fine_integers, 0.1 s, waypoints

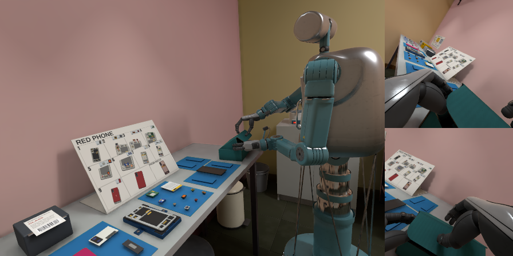R 455 -6 143, 26 36 -89, 95 8 31, 35, tips 15 22 125, 21 72 126, 4 72 125. L 465 84 87, 96 -20 -21, -22 -97 -7, 1, tips 15 -37 124, 21 -54 125, 4 -52 125. Base. Camera 10 1122 433, 57 -80 -19, -82 -56 -9
45504,-589,14315,-19802,-22729,-7103,3512,1531,2194,12469,2083,7218,12554,370,7193,12481,46518,8406,8678,23570,-3272,19182,74,1524,-3730,12409,2132,-5367,12492,394,-5240,12504,0,0,0

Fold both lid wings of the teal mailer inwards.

45698,-564,14513,-19573,-22773,-6797,3496,1550,2206,12470,2091,7223,12548,370,7225,12514,46530,8268,8477,23569,-3490,18996,790,1473,-3326,12431,2129,-5682,12501,394,-5710,12500,1,-4,2
